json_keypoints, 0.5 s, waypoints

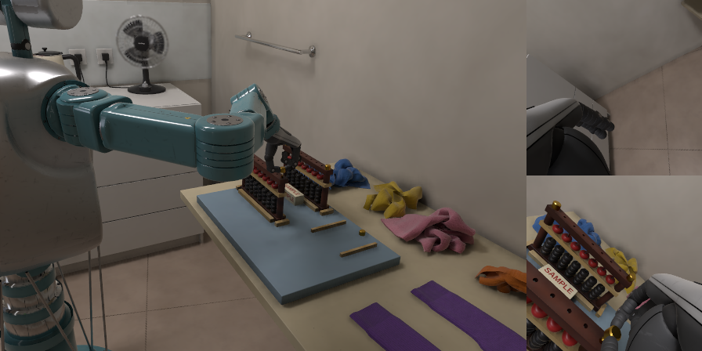R 479 -424 967, 2 0 -100, 92 -40 2, 4, tips 18 33 106, 19 59 108, 6 45 63. L 317 345 825, -14 -1 -99, -99 0 14, 96, tips 15 12 123, 21 -106 124, 4 -106 125. Base. Camera -330 -959 1385, 74 54 -40, 61 -79 4
{"right": {"points": [477.4, -423.2, 1087.2, 468.5, -418.9, 967.0, 490.3, -428.5, 967.4], "thumb": [17.8, 32.9, 106.3], "index": [18.6, 58.9, 108.1], "middle": [6.4, 44.6, 62.7]}, "left": {"points": [334.2, 345.3, 943.5, 260.0, 344.7, 832.7, 374.9, 344.7, 816.6], "thumb": [15.1, 12.0, 123.1], "index": [21.2, -105.6, 124.2], "middle": [4.1, -106.2, 125.3]}, "base": [0.0, 0.0, 0.000]}

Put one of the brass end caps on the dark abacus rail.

{"right": {"points": [474.2, -423.3, 1072.8, 470.6, -420.4, 952.5, 488.8, -428.5, 953.4], "thumb": [18.2, 36.7, 103.7], "index": [19.4, 53.4, 105.2]}, "left": {"points": [334.3, 345.4, 943.7, 260.1, 344.8, 833.0, 375.0, 344.8, 816.8]}}
